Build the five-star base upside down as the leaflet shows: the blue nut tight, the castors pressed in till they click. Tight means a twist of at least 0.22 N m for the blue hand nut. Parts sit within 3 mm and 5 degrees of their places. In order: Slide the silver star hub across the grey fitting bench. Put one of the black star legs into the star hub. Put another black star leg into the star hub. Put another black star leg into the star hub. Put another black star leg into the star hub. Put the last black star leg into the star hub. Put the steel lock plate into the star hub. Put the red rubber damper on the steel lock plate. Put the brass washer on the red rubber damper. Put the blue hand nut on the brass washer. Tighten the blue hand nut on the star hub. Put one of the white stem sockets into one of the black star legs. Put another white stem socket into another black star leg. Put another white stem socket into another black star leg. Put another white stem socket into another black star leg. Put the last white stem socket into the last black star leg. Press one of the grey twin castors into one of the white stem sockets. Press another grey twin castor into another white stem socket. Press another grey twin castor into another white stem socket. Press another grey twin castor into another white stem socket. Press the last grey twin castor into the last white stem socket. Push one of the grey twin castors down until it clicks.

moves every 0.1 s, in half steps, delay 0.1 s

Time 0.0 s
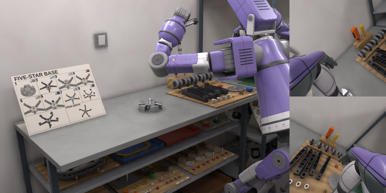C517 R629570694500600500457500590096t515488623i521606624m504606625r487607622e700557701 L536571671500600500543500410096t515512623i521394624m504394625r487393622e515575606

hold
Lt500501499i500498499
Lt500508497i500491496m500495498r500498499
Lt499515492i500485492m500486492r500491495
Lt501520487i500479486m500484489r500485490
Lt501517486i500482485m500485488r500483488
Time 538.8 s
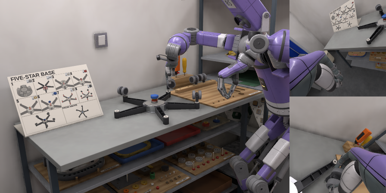C517 R529617689501600500495500600043t515517624i523575625m506575625r490542556e565558728 L578594542500600500600500493000t514459623i522450625m504450625r487449622e673555518

B508531516
B509534518
B509537519
B509538520
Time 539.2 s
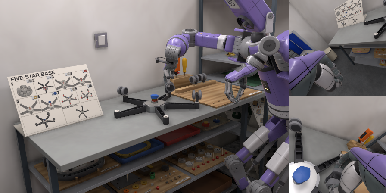C517 R526617671501600500491500600043t515517624i523575625m506575625r490542556e561558711 L581594525500600500600500498000t514459623i522450625m504450625r487449622e678555505

B509538520
Rt502541485m500478493r500501500 B509538521
B509537520
B509537519
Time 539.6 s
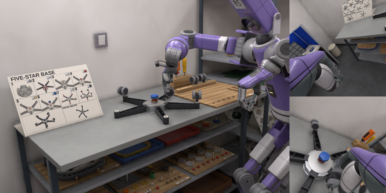C517 R524617646501600500485500599043t515517624i523575625m506575625r490542556e556558689 L588595505500600500600500503000t514459623i522450625m504450625r487449622e685555491

B509535518
B508531516
B507528515
B506524513
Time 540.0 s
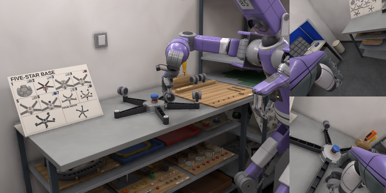C517 R523617624501600500480500598043t514517624i524575625m507576626r490543556e553558668 L594595486500600500600500509000t514459623i522450625m504450625r487449622e692555477

B505519510
Rt505541486 B503514507
B502509505
hold
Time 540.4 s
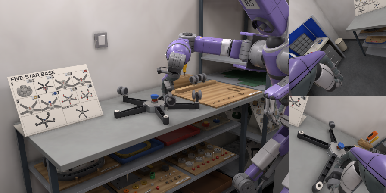C517 R523617611501600500477500597043t514517624i524575625m507576626r490543556e551558656 L598595475500600500599500512000t514459623i522450625m504450625r487449622e696555470

hold
hold
hold
hold
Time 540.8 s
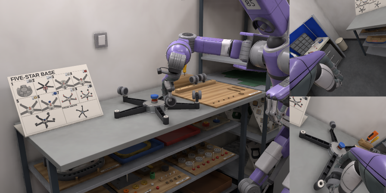C517 R523617610501600500476500597043t514517624i524575625m507576626r490543556e551558655 L599594475500600500599500512000t514459623i522450625m504450625r487449622e697555469

hold
hold
hold
R497508501t506541486i497478494
R494516499499500497500e498498495
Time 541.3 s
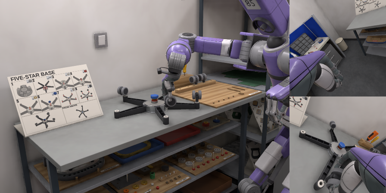C517 R523617610501600500476500597043t514517624i524575625m507576626r490543556e551558655 L599594474500600500599500512000t514459623i522450625m504450625r487449622e697555469

R493520501e499492497
R493514501499502497500e499492497
R496508500e499496497
R498502499498500499500
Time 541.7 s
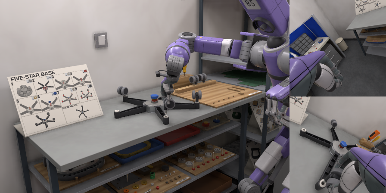C517 R521620610503600499477501597043t517517624i523575625m507575626r490543556e551557654 L599595474500600500599500512000t514459623i522450625m504450625r487449622e697555469

hold
hold
hold
R503502499500496500500e504492502
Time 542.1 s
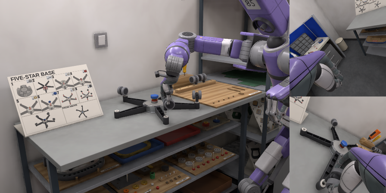C517 R521621610503600498477502597043t517517624i523575625m507575626r490543556e551557654 L599594474500600500599500512000t514459623i522450625m504450625r487449622e697555469

R503502499500494500500t502541485e502490501
R503502499498494499500e504484502
R502502501497496501500
R502506501
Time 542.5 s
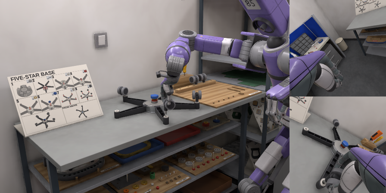C517 R522621610503600498473503596043t516517624i523575625m507575626r490543556e551555654 L599595474500600500599500512000t514459623i522450625m504450625r487449622e697555469

R500510500
R500514500
R500512500
R500510500
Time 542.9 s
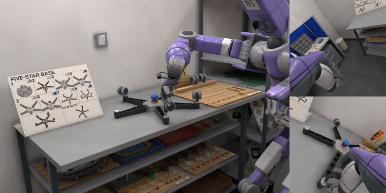C517 R522623610502600497473503596043t516517624i523575625m507575626r490543556e551555654 L599594474500600500599500512000t514459623i522450625m504450625r487449622e697555469

R500512500
R500512500
R500512500t501541486i499478495
R500510500
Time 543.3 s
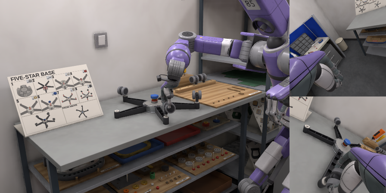C517 R522626610503600497473503596043t516517624i523575625m507575626r490543556e551556654 L599594474500600500599500512000t514459623i522450625m504450625r487449622e697555469

R500510500
hold
hold
hold
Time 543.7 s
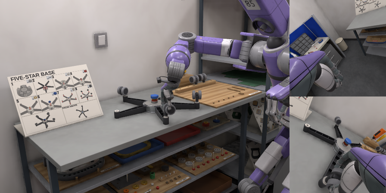C517 R522627610502600498473503596043t514517624i525575626m507575626r490543556e551557654 L599594474500600500599500512000t514459623i522450625m504450625r487449622e697555469

R500506500
R500510500t505541486
R501510498
R501510498
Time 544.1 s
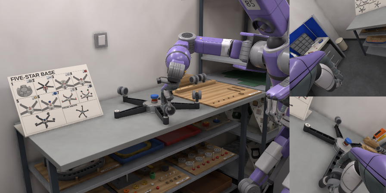C517 R522628610502600498473503596043t514517624i525575626m507575626r490543556e551558654 L599594474500600500599500512000t514459623i522450625m504450625r487449622e697555469

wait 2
R503504499
R503498499
R501496498
R501492498
hold
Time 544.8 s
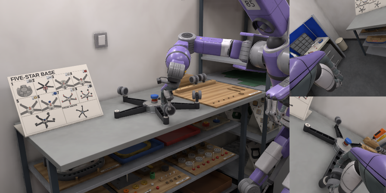C517 R522628610502600498473503596043t515517624i525575626m507575626r490543556e551558654 L599594475500600500599500512000t514459623i522450625m504450625r487449622e697555469

hold
R501496498
Rt506541486i497478494
hold
hold
R501496498500500500500
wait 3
R501502498
R501510498
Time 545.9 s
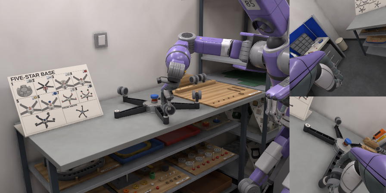C517 R522628610503600498472503596043t515517624i525575626m507576626r490543556e551558654 L599594475500600500599500512000t514459623i522450625m504450625r487449622e697555469

R503508499
R506506501
R508506501499498497500
R510506502t507541486m498477492
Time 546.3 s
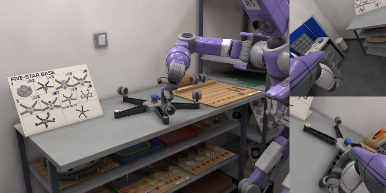C517 R522628610502600498472502596043t515517624i525575626m508575626r490543556e551558654 L599594474500600500599500512000t514459623i522450625m504450625r487449622e697555469

R510506502
R510506502500500500500
R510506502
R510506502498500499500
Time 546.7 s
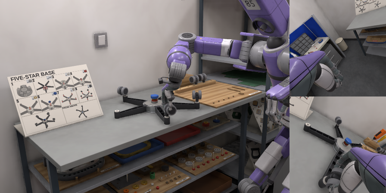C517 R523628611502600498470502596043t516517624i525575626m507575626r490543556e551558655 L599594474500600500599500512000t514459623i522450625m504450625r487449622e697555469

R508504501499500497500
R504500502e499492497
hold
hold
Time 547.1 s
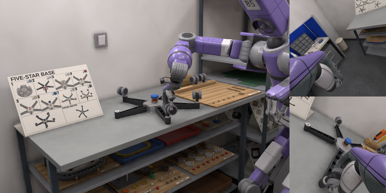C517 R524628611503600498469503595043t516517624i525575626m507575626r490543556e551557655 L599594474500600500599500512000t514459623i522450625m504450625r487449622e697555469

hold
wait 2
R498500499500504500500
hold
R496500498498504499500
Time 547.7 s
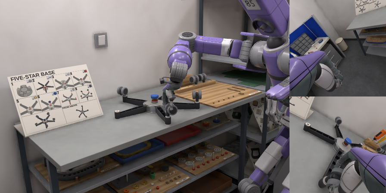C517 R524628611503600498470502595043t515517624i525575626m507575626r490543556e551557655 L599594474500600500599500512000t514459623i522450625m504450625r487449622e697555469

R496500498498504499500t508542485i496478494
hold
hold
R500500500
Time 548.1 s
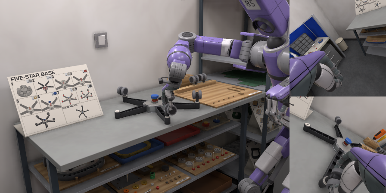C517 R523628610503600498471503596043t515517624i524575625m507575626r490543556e551557654 L599594474500600500599500512000t514459623i522450625m504450625r487449622e697555469

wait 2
R500500500500504500500t507532491i498483496m499482494
Rt502511498i499494499m500494498
Rt500499500i500501500m500501500
Rt500499500m500501500
Rt500499500i500502500m500502500
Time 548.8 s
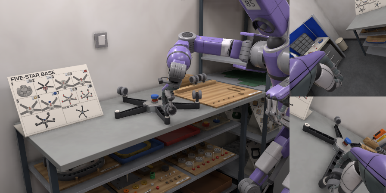C517 R523628610503600498472502596047t514514624i524576626m507577626r490543556e551557654 L599594474500600500599500512000t514459623i522450625m504450625r487449622e697555469

Rt501499500i500502500m500502500
Rt501495500i500506500m500505500r500499502
Rt501493500i500508500m499507500r500499505
Rt500496500i500505500m499505499r500497506
Rt500499500i500501500m499502499r500498506
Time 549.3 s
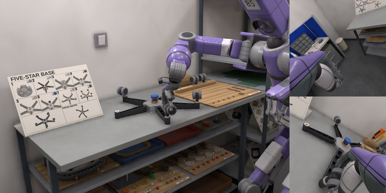C517 R523628610503600498472503596060t515509624i524584626m507583626r490542559e551557654 L599594474500600500599500512000t514459623i522450625m504450625r487449622e697555469

R500498500t500502500r500499505
R500486500
R500470500500498500500r500500502
R498454504500492500500
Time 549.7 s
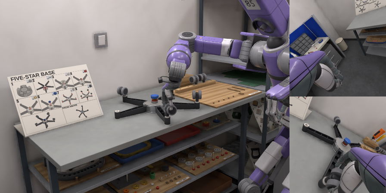C517 R523626610503600498472503596059t515510624i524584626m506584625r490540565e551557654 L599594474500600500599500512000t514459623i522450625m504450625r487449622e697555469

R497448512500482500500e517462522
R493462521499464502500e525460534
R490482528499448502500
R490496535499440502500
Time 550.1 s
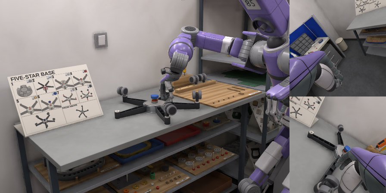C517 R522618613502600498455503589059t515510624i524584626m506584625r490540566e554550659 L599594474500600500599500512000t514459623i522450625m504450625r487449622e697555469

R487498536499436502500
R487500536499436502500
R489500537498436504500
R489500537498436504500
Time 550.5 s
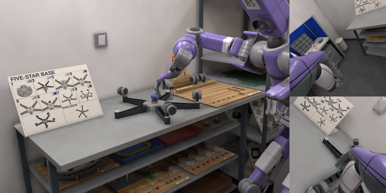C517 R519617621502600499420503560059t515510624i524584626m506584625r490540566e563553674 L599594474500600500599500512000t514459623i522450625m504450625r487449622e697555469

R489500537499434502500
R487500536499436502500
R486500538497436501500
R486500538497436501500
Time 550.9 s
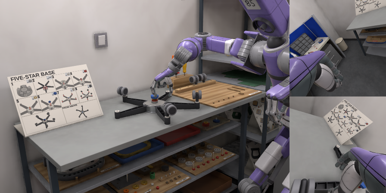C517 R517617628501600499401502517059t515510624i524584626m506584625r490540566e577561689 L599594474500600500599500512000t514459623i522450625m504450625r487449622e697555469

R487500536497436501500
R488502538497434501500
R488500538497434501500
R486500538497434501500
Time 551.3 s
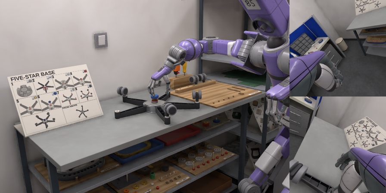C517 R514618636502600498404501471059t515510624i524584626m506584625r490540566e590568696 L599594474500600500599500512000t514459623i522450625m504450625r487449622e697555469

R485500535497434501500
R487500536498434499500
R487500536498436499500
R487500536498436499500
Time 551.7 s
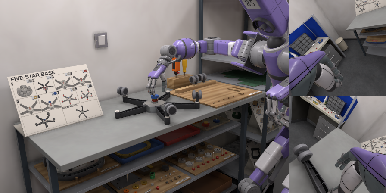C517 R511618643504600497428501431059t515510624i524584626m506584625r490540566e592568697 L599594474500600500599500512000t514459623i522450625m504450625r487449622e697555469

R487500536498434499500
R489500532500438500500
R487500529500442500500e447476471
R490500524500452500500e452476469 Le499494502
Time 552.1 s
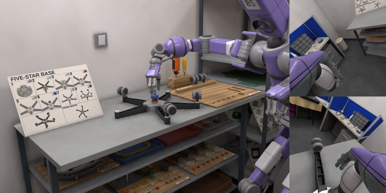C517 R509618651505600498465500406059t515510624i524584626m506584625r490540566e584565693 L599594474500600500599500512000t514459623i522450625m504450625r487449622e697555469

R491500520500462500500
R495500517501470498500
R496500509501480498500
R498500504500490500500
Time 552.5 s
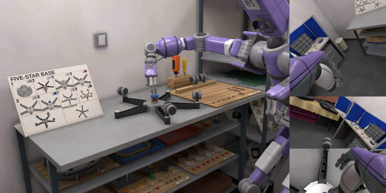C517 R507617655506600499491500400059t515510624i524584626m506584625r490540566e575562687 L599594475500600500599500512000t514459623i522450625m504450625r487449622e697554469

R499500502
hold
hold
hold
B502499494
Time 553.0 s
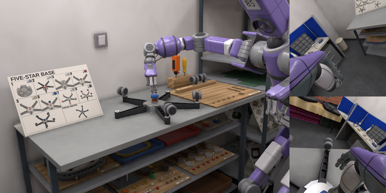C517 R507618655506600499494500400059t515510624i524584626m506584625r490540566e574561686 L599594474500600500599500512000t514459623i522450625m504450625r487449622e697554469

B504498484
B507496473
B511495462
B514493452
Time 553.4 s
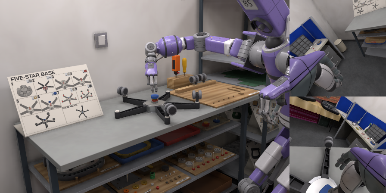C517 R508617661506600499489500401059t515510624i524584626m506584625r490540566e576561690 L593594477500600500600500508000t514459623i522450625m504450625r487449622e690554468

B516491442
B518490435
B519489428
B520489424
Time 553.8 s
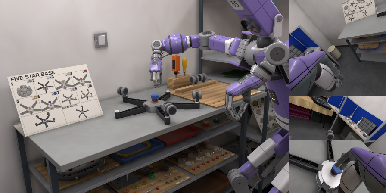C517 R515617686506600498473500404059t515510624i524584626m506584625r490540566e587561703 L568594490500600500600500492000t514459623i522450625m504450625r487449622e663554465

B521488419
B523487416
B522487418
B522488420
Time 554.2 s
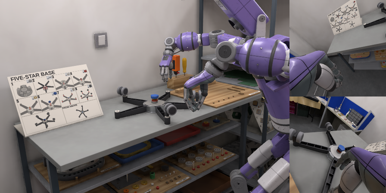C517 R531617718505600497452500412059t515510624i524584626m506584625r490540566e605561718 L539594515500600500595500469000t514459623i522450625m504450625r487449622e625554469

B521489423
B519489428
B517490435
B516492442
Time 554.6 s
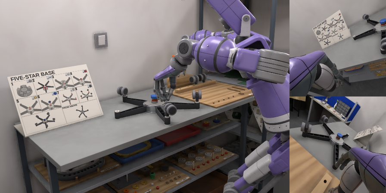C517 R554618744504600496434500425059t515510624i524584626m506584625r490540566e626561728 L515595545500600500586500449000t514459623i522450625m504450625r487449622e590554481

B514493450
B511494461
B507496473
B504498484
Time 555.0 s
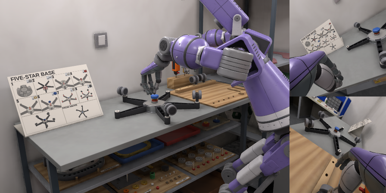C517 R571618759504600495423500436059t515510624i524584626m506584625r490540566e640561732 L504595568500600500577500437000t514459623i522450625m504450625r487449622e568554493

hold
hold
hold
hold
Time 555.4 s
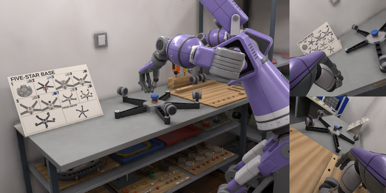C517 R575618761503600495422500438059t515510624i524584626m506584625r490540566e643561733 L503594572500600500576500435000t514459623i522450625m504450625r487449622e565554496

hold
R505510504
R511520509
R511532509
